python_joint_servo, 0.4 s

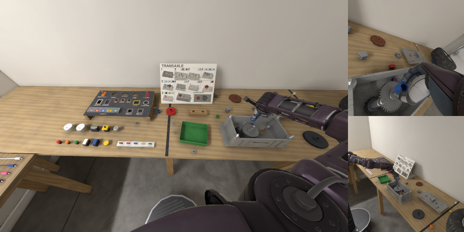R joints 75 94 -99 95 48 -63 95, 352 -589 174, 0 1 -100, 25 -97 0, 21, tips 13 21 104, 20 55 105, 5 56 105, -8 36 47, -18 35 43. Torso joints 804. Base. Head -20 50. Camera 122 -30 671, 60 -22 -77, -34 -94 0
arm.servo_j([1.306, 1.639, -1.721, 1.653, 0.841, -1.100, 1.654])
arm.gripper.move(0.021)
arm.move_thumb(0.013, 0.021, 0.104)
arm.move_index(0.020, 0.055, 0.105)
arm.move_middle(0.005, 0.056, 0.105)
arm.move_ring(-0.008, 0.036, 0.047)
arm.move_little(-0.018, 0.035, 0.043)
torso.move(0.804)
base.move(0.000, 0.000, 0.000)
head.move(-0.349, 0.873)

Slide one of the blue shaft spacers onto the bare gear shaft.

arm.servo_j([1.245, 1.585, -1.737, 1.300, 0.977, -1.022, 1.650])
arm.gripper.move(0.007)
arm.move_thumb(0.014, 0.030, 0.102)
arm.move_index(0.019, 0.049, 0.104)
arm.move_middle(0.005, 0.053, 0.104)
arm.move_ring(-0.008, 0.036, 0.048)
